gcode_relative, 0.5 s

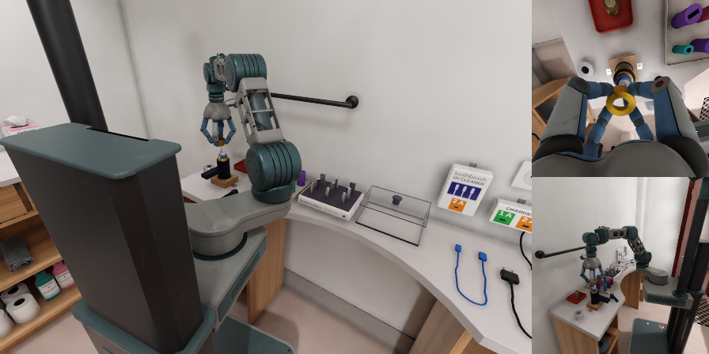R 486 272 1004, 1 3 -100, -92 -39 -2, 42, tips 0 -29 157, 30 0 157, 0 32 157, -31 0 157. Base. Camera -326 -308 1351, 81 36 -47, 41 -91 1

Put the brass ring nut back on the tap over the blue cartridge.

G91 G1 X4.3 Y-7.3 Z-29.6 A-0.5 B0.1 C1.0 S27.4
